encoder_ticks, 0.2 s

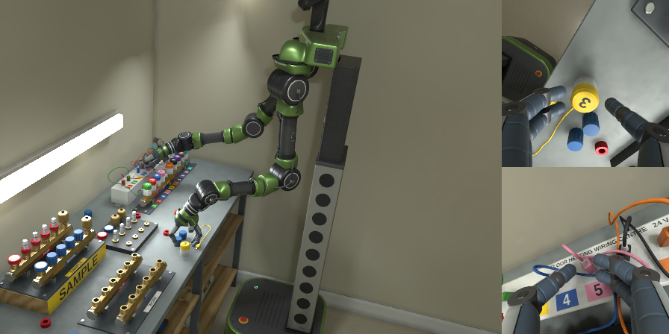R joints -11 26 49 79 -32 45, 770 -39 103, 74 7 -67, -18 -93 -31, 23, tips 0 -21 145, 12 19 147, -12 20 146. L joints 44 -13 106 14 -55 163, 364 452 58, 3 -5 -100, 87 50 0, 50, tips 0 34 146, 12 -33 147, -12 -33 147. Torso joints 733. Base. Camera -161 1931 1119, 18 -89 -41, -96 -24 10
1924,2343,2608,2950,1688,2564,23,0,-21,145,12,19,147,-12,20,146,2546,1903,3251,2207,1423,3902,50,0,34,146,12,-33,147,-12,-33,147,733,0,0,2048

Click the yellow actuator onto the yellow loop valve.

1925,2345,2600,2956,1687,2555,28,0,-21,146,12,20,147,-12,31,150,2540,1903,3223,2199,1455,3907,50,0,34,146,12,-33,147,-12,-33,147,733,0,0,2048
